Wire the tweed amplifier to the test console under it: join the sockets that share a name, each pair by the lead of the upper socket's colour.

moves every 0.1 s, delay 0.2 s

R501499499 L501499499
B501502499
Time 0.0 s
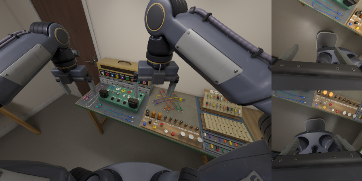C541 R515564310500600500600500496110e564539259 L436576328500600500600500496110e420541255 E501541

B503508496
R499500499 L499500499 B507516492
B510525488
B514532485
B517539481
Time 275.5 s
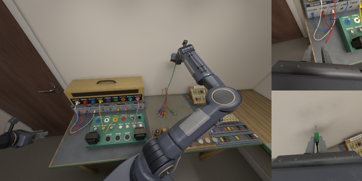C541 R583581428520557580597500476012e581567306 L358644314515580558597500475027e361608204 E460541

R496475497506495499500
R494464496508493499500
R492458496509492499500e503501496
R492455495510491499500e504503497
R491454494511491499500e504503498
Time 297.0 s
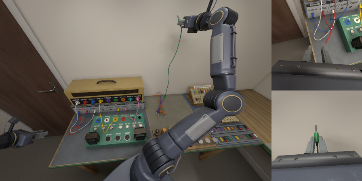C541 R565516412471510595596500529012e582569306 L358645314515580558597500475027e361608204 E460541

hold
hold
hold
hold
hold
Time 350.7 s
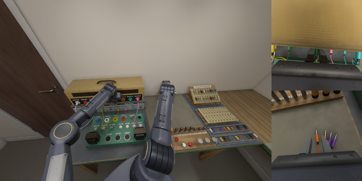C541 R570679383497579439400500505028e548598354 L456654387497591540600501507013e424602293 E460541

L500496501
Le498503501
hold
hold
hold
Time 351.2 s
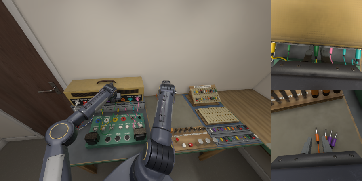C541 R570679382497579439400500505028e548597353 L456653386496590543600500507028e421601292 E460541

hold
R500508494500497500495
R501518491500495500500
R501523492500496500500
R501524496e503514502
R501519498e504514502
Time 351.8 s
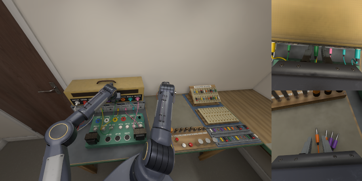C541 R570683381499579439400500501028e547597353 L456653386497590543600500507028e421601291 E460541

R500513499e501510501
R499505499e499505501
Re502503500
R499502498500500500477
hold
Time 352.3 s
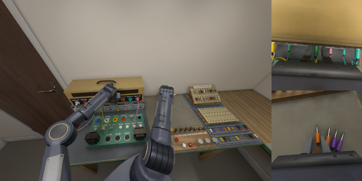C541 R571692380500579438400500500023e548603354 L456653386497590543600500507028e421601292 E460541

hold
hold
hold
hold
hold
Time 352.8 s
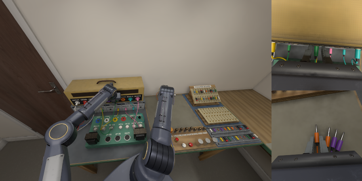C541 R571692380500579438400500499013e549603354 L456653386497590543600500507028e421601292 E460541

hold
R499491500501499500500 L499490496
R499478503501497500500 L499480490
R500462506501494500500 L493475478
R503453507500491500500 L484477469501502500500
R512450508501485500500 L474485464501503500500e457486474
